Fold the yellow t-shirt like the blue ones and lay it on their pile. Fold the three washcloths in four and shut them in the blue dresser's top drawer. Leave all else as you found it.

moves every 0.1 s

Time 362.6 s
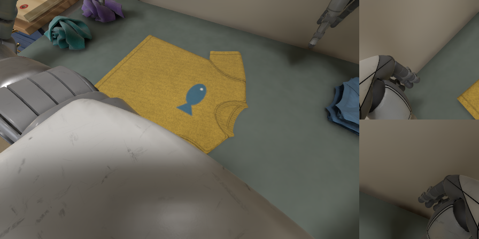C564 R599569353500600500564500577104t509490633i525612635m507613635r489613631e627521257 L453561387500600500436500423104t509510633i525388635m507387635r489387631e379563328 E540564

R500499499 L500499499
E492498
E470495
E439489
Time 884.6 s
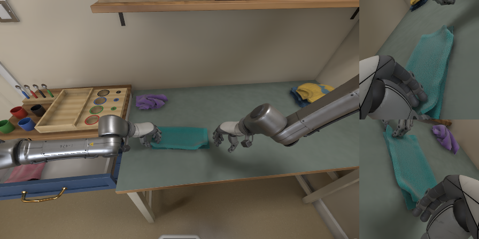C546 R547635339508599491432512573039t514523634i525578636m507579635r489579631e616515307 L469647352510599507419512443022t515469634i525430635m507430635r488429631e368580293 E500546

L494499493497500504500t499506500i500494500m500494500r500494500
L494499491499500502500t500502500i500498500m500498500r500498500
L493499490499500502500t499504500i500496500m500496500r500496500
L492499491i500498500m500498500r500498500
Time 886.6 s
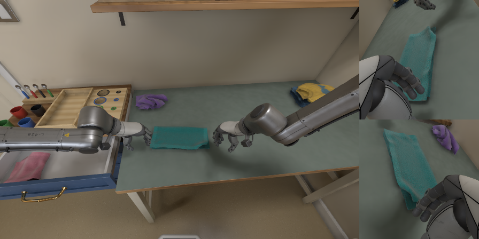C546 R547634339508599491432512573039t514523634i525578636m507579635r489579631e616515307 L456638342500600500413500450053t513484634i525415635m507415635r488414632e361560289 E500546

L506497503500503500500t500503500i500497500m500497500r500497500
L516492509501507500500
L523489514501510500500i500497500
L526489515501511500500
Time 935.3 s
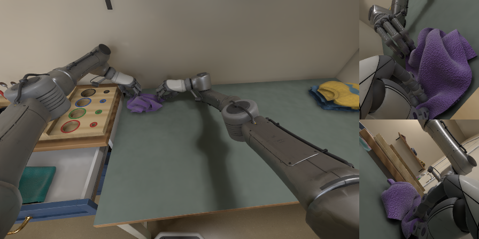C546 R476624408438576519422442475000t519550631i526561636m507560635r489555631e548582326 L436627417511597520401509507008t517457632i524434635m507432635r488435631e408562327 E500546

Rt503529483 L501501497t499505501r500501500
Rt503529483 Lt498507501i501497500r500499500
Rt503529483 Lt498511502i501496501m500498500r500495500
Rt503529483 L500501497t498512502i501495501m500497500r500493500
Rt503529483 Lt498513502i500495501m500497500r500494500
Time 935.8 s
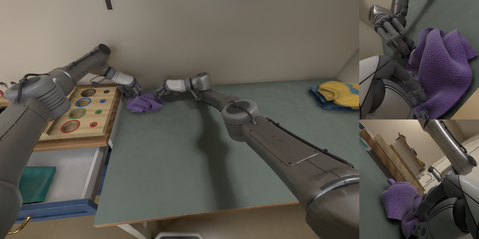C546 R476624408438576519422442475000t519550631i526561636m507560635r489555631e548582326 L436627417511597520401509507013t517461632i525432635m507430635r488431631e408562327 E500546

Rt503529483 Lt498513502i500495501
Rt503529483 Lt498510502i500497501m500501500r500501500
Rt503529483 Lt499505502i500499500m500501500
Rt503529483 Lt500496499i500504499m500502499r500505500
Rt503529483 Lt501488497i499508498m500504499r500505500
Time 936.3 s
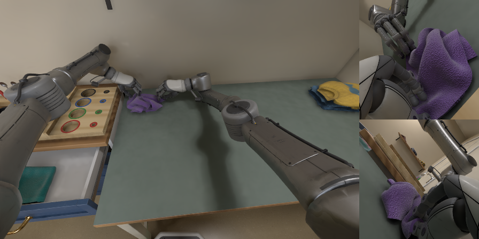C546 R476624408438576519422442475000t519550631i526561636m507560635r489555631e548582326 L436627417510597521401509507019t516465633i525430635m507430635r488431631e408562327 E500546

Rt503529483 Lt501481494i499512497m500506498
Rt503529483 L501501497t503472488i498517494m500508497
Rt503529483 Lt502475488i498516494m499508497r500502500
Rt503529483 Lt502477489i498517494m499507498r500502500
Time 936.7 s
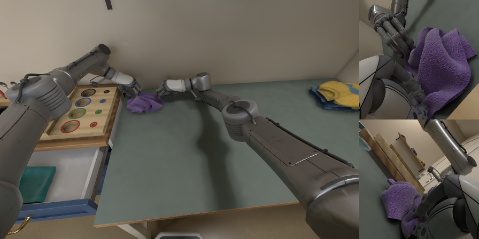C546 R476624407438576519422442475000t519550631i526561636m507560635r489555631e548582326 L436627417511597520401509507002t518453630i524436634m506435633r488435631e409562327 E500546

Rt503529483 L500501497t502478489r500503500
Rt503529483 Lt501481491i499516494m500506498r500503500
Rt503529483 Lt501482492i499516495r500503500
Rt503529483 Lt501483492m500506498
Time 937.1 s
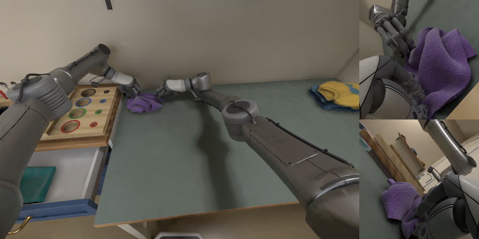C546 R476624408438576519422442475000t519550631i526561636m507560635r489555631e548582326 L436627417511597520401510507001t518453630i524435634m506436634r488438631e409562327 E500546

Rt503529483 L500502497t502479489i498518493m500508497
Rt503529483 Lt502474487i497520492m500509497r500501500
Rt503529483 Lt503474486i497521491m500509496
Rt503529483 Lt503473486m500509496r500501500
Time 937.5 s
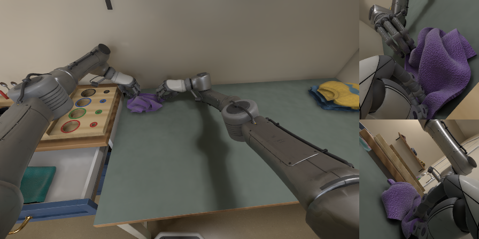C546 R476624408438576519422442475000t519550631i526561636m507560635r489555631e548582326 L436627417511597520401510507000t518453631i524436635m507437634r489440631e410562327 E500546

Rt503529483 L499502497t503473486m500510496r500501500
Rt503529483 Lt503473486
Rt503529483 Lt503473486i497522491m499510496
Rt503529483 Lt503473486r500501500
Rt503529483 L500503497t503473486i498523491
Rt503529483 Lt503473485
Rt503529483 Lt503472485m500511495
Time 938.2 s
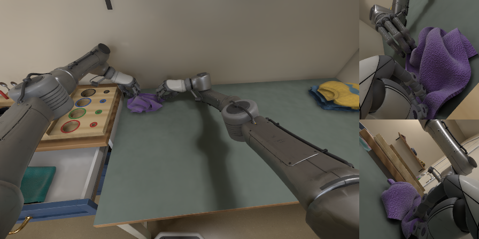C546 R476624407438576519422442475000t519550631i526561636m507560635r489555631e547582326 L436627417511597521401510507000t518452631i528437635m506436635r489441631e410562327 E500546

Rt503529483 Lt503472485r500501500
Rt503529483 Lt503472485
Rt503529483 Lt503472485m499512495
R503494495500500498500t503529483 L501497494501501501500t503472485
R505484495501499496500t503529483 L503486492502502501500t503472485
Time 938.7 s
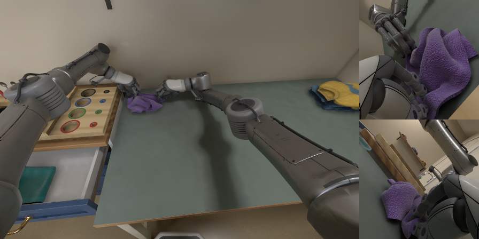C546 R477623407439577518421444475000t519550631i526561636m507560635r489555631e551581327 L436626416511597521401509508000t518452631i529437635m507436635r489442631e408562326 E500546

R507473494503498495500t503529483 L505475491504502501500t503471485r500501500
R508471492504498494500t503529483 L507469489504503501500t503471485
R509473492504497494500t503529483 L507471488504504500500t503471484i492522490m499513494
R510476492504496493500t503529483 L508473488504505500500t503471484e487488494
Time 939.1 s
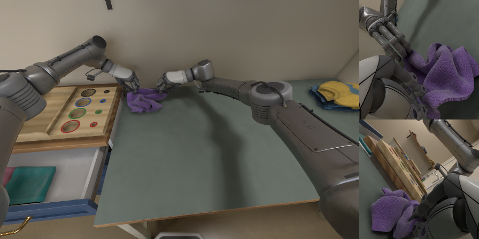C546 R480612406446581521417453469000t519550631i525561636m507560634r489555631e565569331 L438614413511596527401507513000t518452631i523436636m507438635r489443631e396558322 E500546

R510477491504495493500t503529483 L508475486504505501500t503471484i495524490e486487493
R511476489504495493500t503529483 L508475483504506501500t503471485e486489492
R512475487504495493500t503529483 L508475481504506500500t503471484e485490490
R512476485504496493500t503529483 L509476479504506500500t503471484
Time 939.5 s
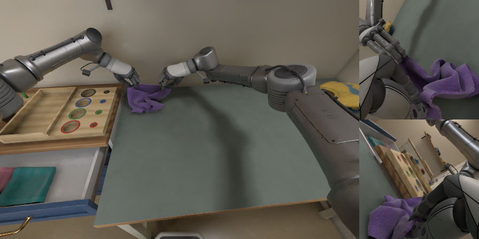C546 R484602401453585523415464461000t519550631i525561636m507560634r489555631e573557331 L442604406512594532402505522000t518452632i517436636m505440635r489443631e388552317 E500546

R513478485504495493500t503529483 L510478479504506501500t503471484
R514479485505495493500t503529483 L510479479503506501500t503471484
R514480484505495493500t503529483 L511480479503506501500t503471484
R514481484504495493500t503529483 L512481480504506501500t503471484
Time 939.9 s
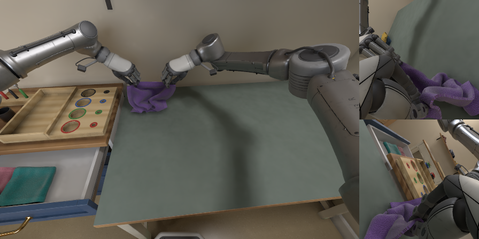C546 R490594395461588527415476453000t519550631i525561636m507560634r489555631e582545330 L446596398513592536405502530000t518452632i517436636m505440635r489443631e381547312 E500546

R515482484504496493500t503529483 L512482480504506501500t503471484
R515484484505496493500t503529483 L513483480504505502500t503471484e495489495
R516484483506496494500t503529483 L515484480504505503500t503471484
R517484482506496494500t503529483i496477489 L517484479504506503500t503471484i504525489
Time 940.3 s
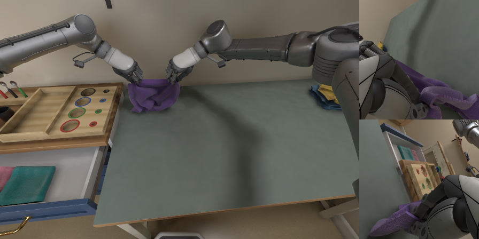C546 R497586389468589532416489447000t519550631i525561636m507560634r489555631e589533327 L452588390513590541407496537000t518452632i517436636m505440635r489443631e377542308 E500546

R518484482505496494500t503529483 L517484479504506503500t503471484
R518486481505496493500t503529483 L518486479504506503500t503471484
R518487480505496493500t503529483 L518487480504505503500t503471484r500501500
R519487480505497493500t503529483 L520488479504505503500t503471484
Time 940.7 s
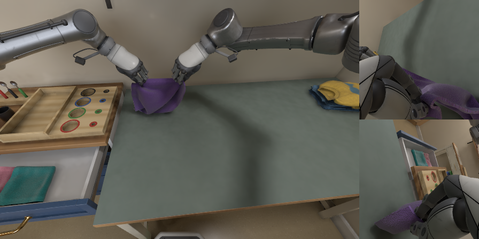C546 R504581381475589538418501442000t519550631i524561636m507560634r489555631e596523322 L459582382512588546411489544000t518451631i520435636m506439635r489444631e376538307 E500546

R521488480505497494500t503529483 L521489478504506503500t503471484i501526489
R522489479505496494500t503529483 L521490478504506502500t503471484e503491502
R517491483504497495500t503529483 L517492483504505502500t503471484m500511495
R508495491t503529483 L508496490t503471484
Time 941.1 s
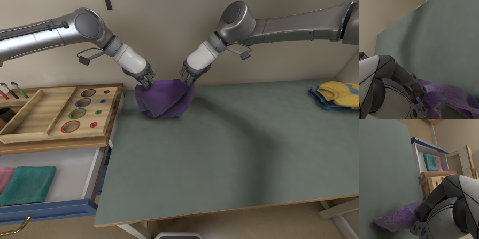C546 R512578375480588543421512439000t519550631i523561636m507560634r489555631e603516316 L466580375512586550415483550000t518451631i528437636m506438635r489444631e376535307 E500546

Rt503529483 Lt503471484
Rt503529483 Lt503471484
R500500499t503529483 L500499500t503471484
Rt503529483 Lt503471484
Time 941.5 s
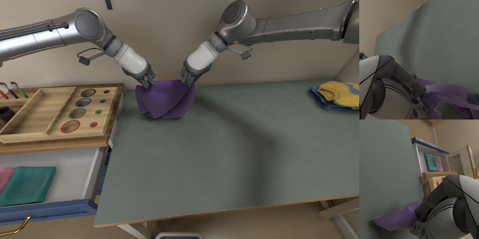C546 R512578374480588543421511439000t519550631i523561636m507560634r489555631e603516316 L467580374513586550415484550000t518451631i528437636m507438635r489444631e376535306 E500546

Rt503529483 Lt503471484
Rt503529483 L500499499t503470484
Rt503529483 L500499500t503470484
Rt503529483 Lt503470484r500501500
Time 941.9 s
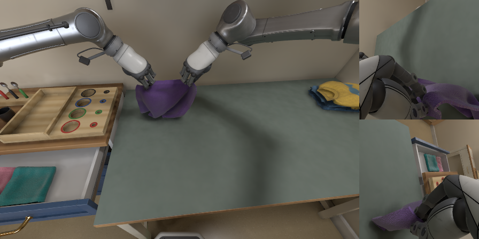C546 R512578374480588543421511439000t519550631i523561636m507560634r489555631e603516316 L467580375513586550415484550000t518451632i528437636m507438636r489444631e376535307 E500546

Rt503529483 Lt503470484m499513494
Rt503529483 Lt503470483
Rt503529483 Lt503470483
Rt503529483 Lt503470483i493525489 B497499500
Rt503529483 Lt503470483 B486498500
Rt503529483 Lt503470483 B470495501
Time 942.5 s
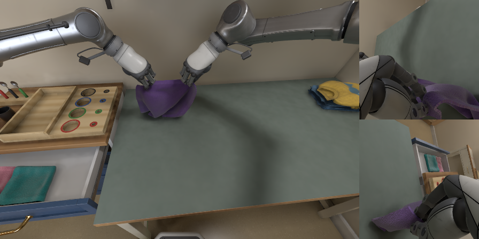C546 R512579374480588542421511439000t519550631i523561636m507560634r489555631e604515314 L467580374513586549415484550000t518451632i527436636m506438636r489445631e376535305 E500546

Rt503529483 Lt503470483 B456493501
Rt503529483 Lt503470483 B448492501
Rt503529483 Lt503470483 B447491501
Rt503529483 Lt503470483 B453492501
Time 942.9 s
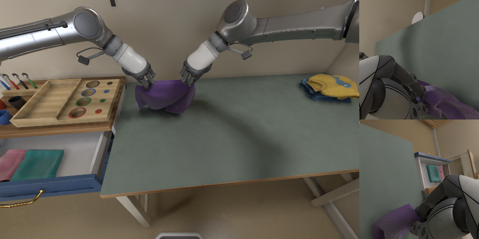C546 R512577374480588543421512439000t519550631i523561636m507560634r489555631e604515317 L467579374513586550415483550000t518451632i527436636m506438636r489445631e376535307 E500546

Rt503529483 Lt503470483 B464494501
Rt503529483 Lt503470483 B479497500
Rt503529483 Lt503470483
Rt503529483 Lt503470483
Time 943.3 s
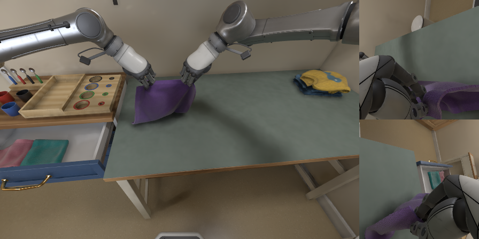C546 R512578375480588543421511439000t519550631i523561636m507560634r489555631e603516317 L466579376513586550415483550000t518451632i527436636m506438636r489445631e376535308 E500546

Rt503529483 Lt503470483
Rt503529483 Lt503470483
Rt503529483 Lt503470483
Rt503529483 Lt503470483
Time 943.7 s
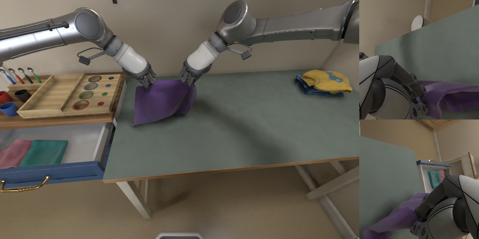C546 R512578374480588543421511439000t519550631i523561636m507560634r489555631e603515316 L467579375513586550415484550000t518451632i527436636m506438636r489445631e376535307 E500546

Rt503529483 Lt503470483
Rt503529483 Lt503470483
Rt503529483 Lt503470483
Rt503529483 Lt503470483
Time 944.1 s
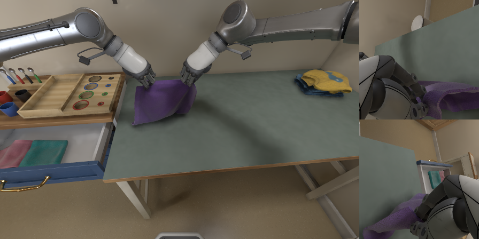C546 R512578374480588543421511439000t519550631i523561636m507560634r489555631e603516316 L467580375513586549415484550000t518451632i527436636m506438636r489445631e376535306 E500546

Rt503529483 Lt503470483
R500498499t503529483 L500497499t503470483
R500493499t503529483e498496502 L500493499t503470483e502495502
R501485499t503529483e498488502 L501485499t503470483e502487502
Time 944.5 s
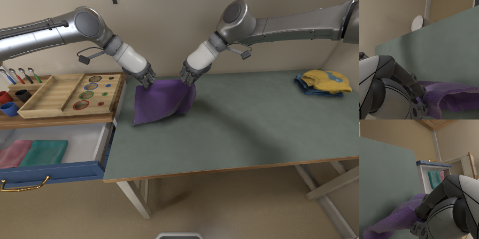C546 R512578374480588543421511439000t519550631i523561636m507560634r489555631e603515316 L466579375513586549415484550000t518451632i527436636m506438636r489445631e376535306 E500546

R501477498t503529483e499482501 L501477498t503470483e502481502
R501472498t503529483e498479501 L500472498t503470483e502479502
R500475499t503529483e498480502 L500475499t503470483e502480502
R500477499t503529483e498480502 L500477499t503470483e502480503
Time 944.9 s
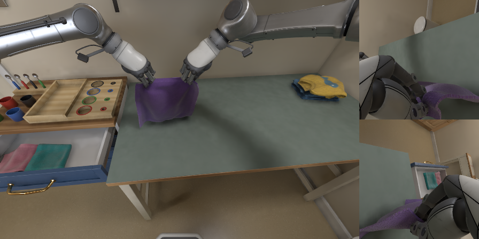C546 R512576375480588543421511439000t519550631i523561636m507560634r489555631e603515316 L466578375513586550415484550000t518451632i527436636m506438636r489445631e376534307 E500546

R500478499t503529483e498480502 L500478499t503470483e502480502
R501478499t503529483e498481502 L500478499t503470483e502480502
R501479499t503529483e498482502 L501479498t503470483e502481502
R501481499t503529483e498483502 L501481498t503470483e502482502
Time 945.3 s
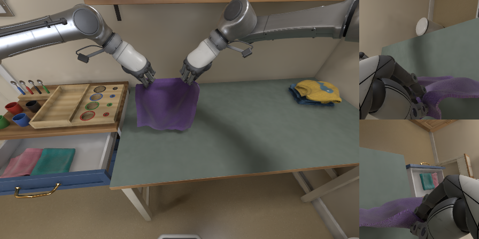C546 R512576374480588543421511439000t519550631i523561636m507560634r489555631e603515315 L467578375513586550415484550000t518451632i527436636m506438636r489445631e376534306 E500546

R500486499t503529483e498485503 L500486499t503470483e502484502
R500493498t503529483 L500493499t503470483
Rt503529483 Lt503470483
R501500499t503529483 Lt503470483
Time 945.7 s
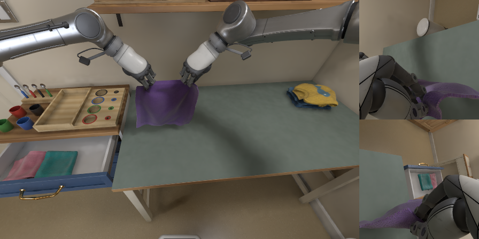C546 R512578374480588543421511439000t519550631i523561636m507560634r489555631e603515316 L467580375513586549415484550000t518451632i527436636m506438636r489445631e376535307 E500546

Rt503529483 Lt503470483
Rt503529483 Lt503470483
Rt503529483 Lt503470483
Rt503529483 Lt503470483
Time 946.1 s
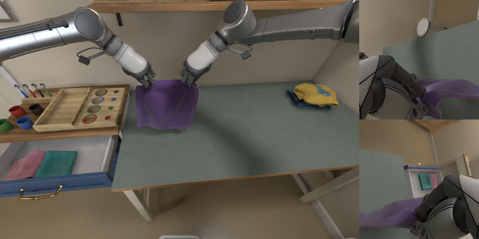C546 R512578374480588543421511439000t519550631i523561636m507560634r489555631e603515316 L467579374513586550415484550000t518451632i527436636m506438636r489445631e376534306 E500546

Rt503529483 Lt503470483
Rt503529483 Lt503470483
Rt503529483 Lt503470483
Rt503529483 Lt503470483
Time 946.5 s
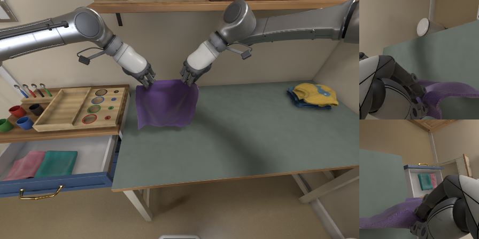C546 R512578374480588543421511439000t519550631i523561636m507560634r489555631e603515315 L467579375513586550415484550000t518451632i527436636m506438636r489445631e376534306 E500546

Rt503529483 Lt503470483
Rt503529483 Lt503470483
Rt503529483 Lt503470483
Rt503529483 Lt503470483
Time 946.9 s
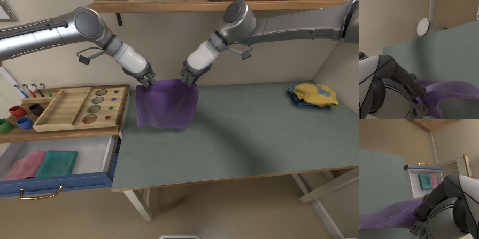C546 R512578374480588543421511439000t519550631i523561636m507560634r489555631e603515316 L467579374513586550415484550000t518451632i527436636m506438636r489445631e376534306 E500546

Rt503529483 Lt503470483
Rt503529483 Lt503470483
Rt503529483 Lt503470483
Rt503529483 Lt503470483
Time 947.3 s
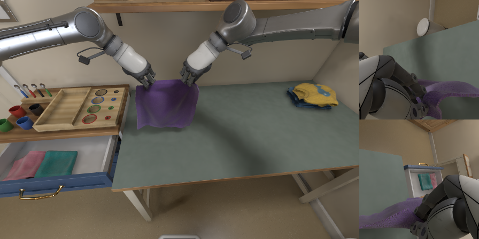C546 R512578374480588543421511439000t519550631i523561636m507560634r489555631e603515316 L467579374513586550415484550000t518451632i527436636m506438636r489445631e376534306 E500546

Rt503529483 Lt503470483
Rt503529483 Lt503470483
Rt503529483 Lt503470483
Rt503529483 Lt503470483
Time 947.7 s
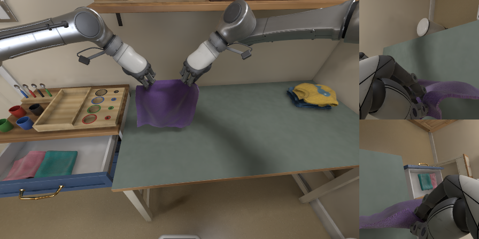C546 R512578374480588543421511439000t519550631i523561636m507560634r489555631e603515316 L467579375513586550415484550000t518451632i527436636m506438636r489445631e376534306 E500546

Rt503529483 Lt503470483
Rt503529483 Lt503470483
Rt503529483 Lt503470483
Rt503529483 Lt503470483
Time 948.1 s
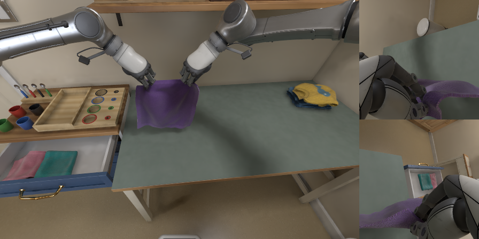C546 R512578374480588543421511439000t519550631i523561636m507560634r489555631e603515316 L467579375513586550415484550000t518451632i527436636m506438636r489445631e376534306 E500546

Rt503529483 Lt503470483
Rt503529483 Lt503470483
Rt503529483 Lt503470483
Rt503529483 Lt503470483
